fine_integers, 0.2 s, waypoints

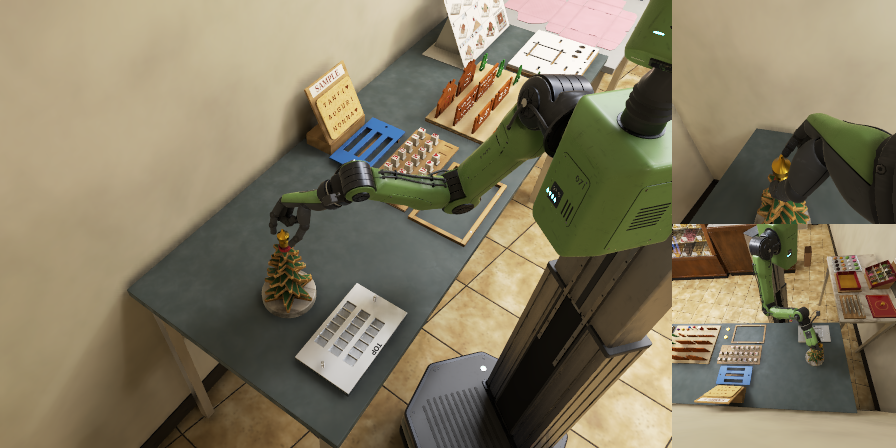R 574 -267 240, 47 30 -83, 60 -80 5, 24, tips 15 20 124, 15 74 125, 7 43 74, -10 40 66. Base. Camera 655 496 1159, -17 -63 -76, -97 25 1
57444,-26732,24044,-27276,-9281,-8437,2378,1530,1965,12394,1531,7363,12535,659,4322,7435,-996,4041,6575,0,0,0

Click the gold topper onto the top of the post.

57444,-26757,26008,-27743,-11322,-4546,2438,1514,1949,12393,1526,7344,12532,660,4321,7423,-975,4030,6432,0,0,5
